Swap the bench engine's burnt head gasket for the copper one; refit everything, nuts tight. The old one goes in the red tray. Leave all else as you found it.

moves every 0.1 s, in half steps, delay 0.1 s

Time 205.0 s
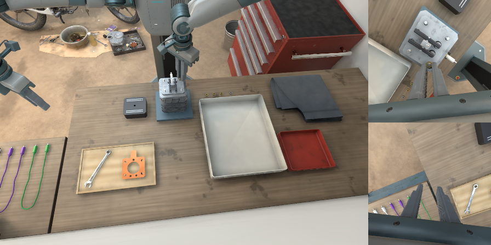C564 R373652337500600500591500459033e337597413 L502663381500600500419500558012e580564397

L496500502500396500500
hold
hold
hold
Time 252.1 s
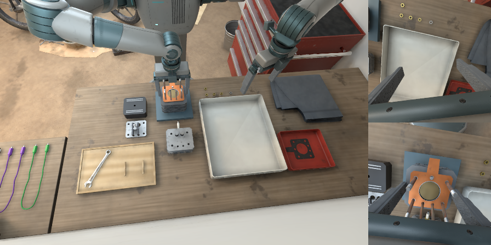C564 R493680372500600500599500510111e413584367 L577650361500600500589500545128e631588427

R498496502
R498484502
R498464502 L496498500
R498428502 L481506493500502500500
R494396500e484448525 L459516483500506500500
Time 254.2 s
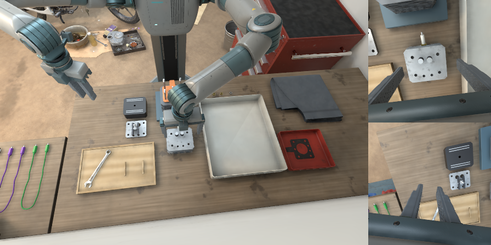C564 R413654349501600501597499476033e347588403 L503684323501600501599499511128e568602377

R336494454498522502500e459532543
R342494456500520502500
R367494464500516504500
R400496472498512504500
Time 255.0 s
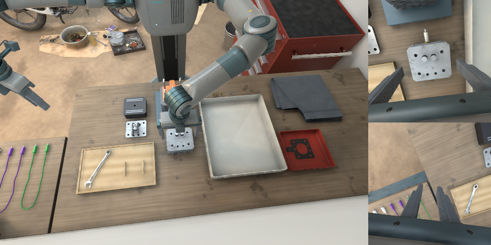C564 R373653337500600500591500459033e336597414 L501685322500600500599500510128e565604377

hold
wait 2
R506496502 L504498504
L506498504
R506496502
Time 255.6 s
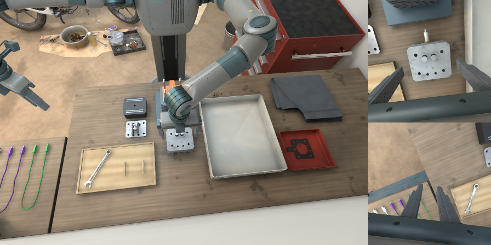C564 R373653337500600500591500459033e336597413 L501685322500600500599500510128e565604377

hold
hold
hold
L502510502
L502524502
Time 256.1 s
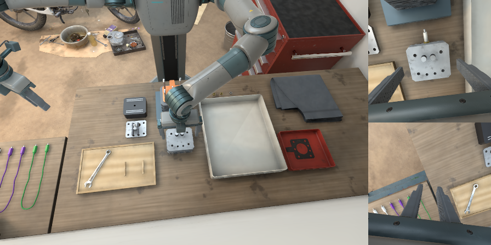C564 R373653337500600500591500459033e337596413 L501685322500600500599500510128e565604377

L502550502
L500570502
L500578502
L500576502
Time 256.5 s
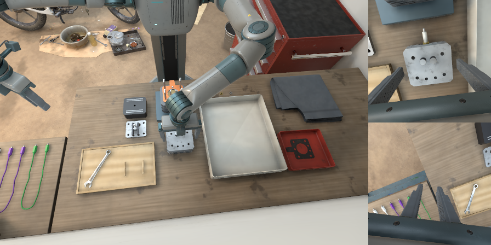C564 R373653337500600500591500459033e337596413 L501693321500600500599500510128e565608376

L502556502
L502536502
L502516502
hold
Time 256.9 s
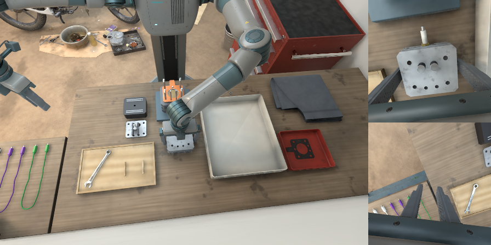C564 R373653337500600500591500459033e337596413 L501703321500600500599500510128e564614375

hold
hold
L500498504498502500474
hold
hold
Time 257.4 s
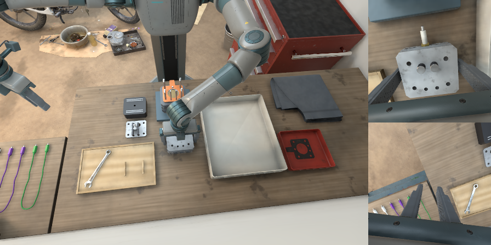C564 R373653337500600500591500459033e337596413 L501703321500600500599500510120e564615375

L502498502500500500500
hold
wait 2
L502486502
L502470504
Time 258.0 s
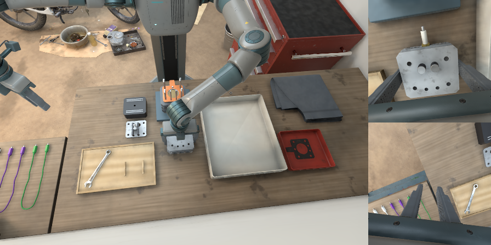C564 R373653337500600500591500459033e337596413 L501703321500600500600500510119e564615375

L501436508
L499402514
L498370520
R502496506 L498356526e507420514
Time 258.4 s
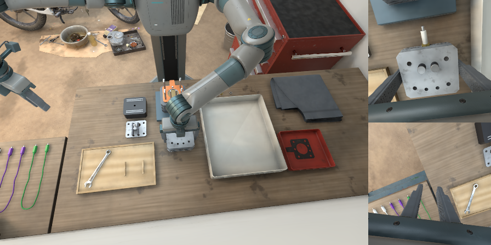C564 R374653337500600500591500459033e337596413 L501694322500600500600500510119e565611376

L498352528e505416518
L496354530e504418520
L495356535e502422522
L495360542e504426524
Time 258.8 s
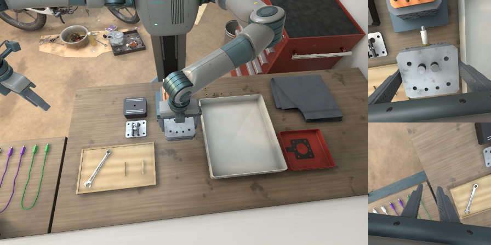C564 R374653337500600500591500459033e337596413 L500672326500600500600500510119e568597379

L493378561e510430525
L490404583500498500500e518438527
L486436607e526448526
L483464624e528460524
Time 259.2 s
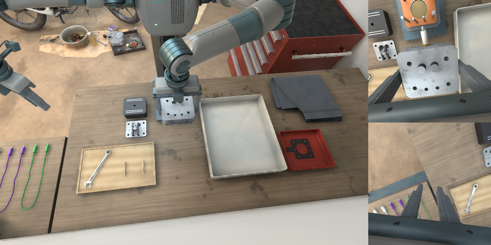C564 R374653337500600500591500459033e337596413 L499654336500600499599500510119e570585383

L480482636e526466522
L479492640e520470521
L480500634e513474517
L483508620e507482512
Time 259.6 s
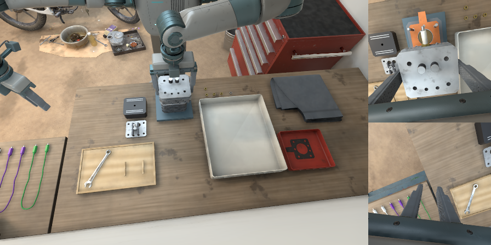C564 R374653337500600500591500459033e337596413 L495652357500600499599500511119e575578387

L489516589e502492504
L494520559e500502498
L498514530e500506496
Le498506496
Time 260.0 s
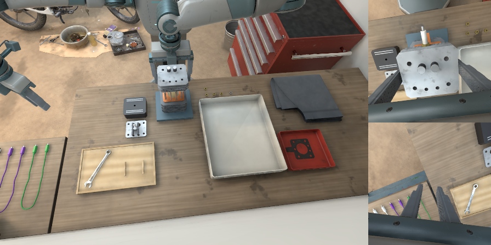C564 R374653337500600500591500459033e337596413 L493655371500600499599500510119e576576389

L500498506
hold
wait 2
L500496502
L500500502
